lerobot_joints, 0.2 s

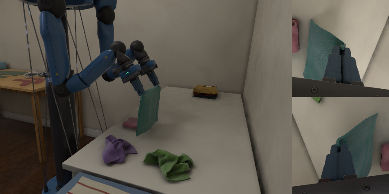R joints -23 -3 135 -12 -102 -73, 454 -107 1042, 53 0 -85, -85 0 -53, 4. L joints -23 -3 135 -12 -102 -73, 456 104 1043, 53 0 -85, 85 0 53, 7. Torso joints 748. Base. Camera 798 -964 1287, -34 90 -28, 93 36 2
{"right_j1.pos": -23.1, "right_j2.pos": -3.2, "right_j3.pos": 135.0, "right_j4.pos": -12.4, "right_j5.pos": -101.7, "right_j6.pos": -72.7, "right_grip.pos": 5, "left_j1.pos": -23.2, "left_j2.pos": -2.5, "left_j3.pos": 134.7, "left_j4.pos": -12.1, "left_j5.pos": -102.1, "left_j6.pos": -72.8, "left_grip.pos": 7, "t1.pos": 747.6, "forward.pos": 0.0, "left.pos": 0.0, "turn_left.pos": 0.0}

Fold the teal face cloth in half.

{"right_j1.pos": -22.3, "right_j2.pos": -2.3, "right_j3.pos": 130.8, "right_j4.pos": -11.4, "right_j5.pos": -100.5, "right_j6.pos": -72.2, "right_grip.pos": 0, "left_j1.pos": -21.9, "left_j2.pos": -2.1, "left_j3.pos": 130.5, "left_j4.pos": -10.7, "left_j5.pos": -100.4, "left_j6.pos": -72.8, "left_grip.pos": 4, "t1.pos": 747.6, "forward.pos": 0.1, "left.pos": 0.0, "turn_left.pos": 0.0}
